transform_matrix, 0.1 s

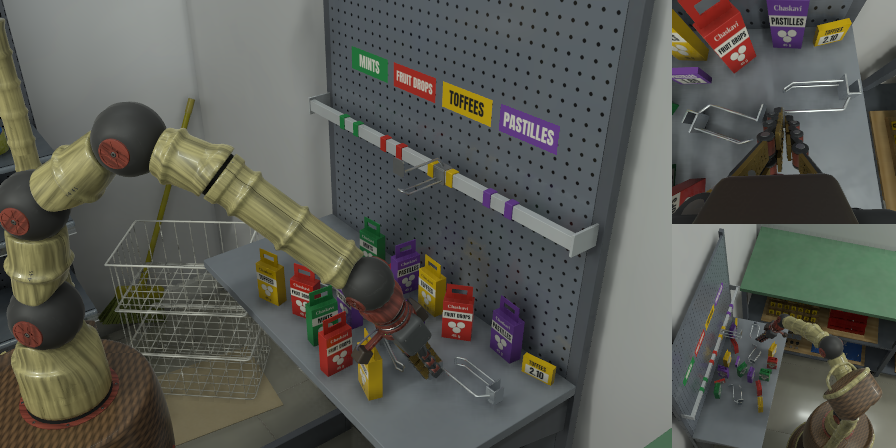R 715 -14 49, 40 29 -87, 59 -81 1, 1. Base. Camera 604 -994 924, -4 86 -51, 100 3 -4
matrix: 0.700 0.588 0.405 0.715 0.513 -0.809 0.287 -0.014 0.496 0.007 -0.868 0.049; gripper: 0.001
base: 0.000 0.000 0.000

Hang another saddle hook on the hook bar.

matrix: 0.678 0.623 0.390 0.714 0.580 -0.779 0.238 -0.013 0.452 0.065 -0.890 0.080; gripper: 0.000
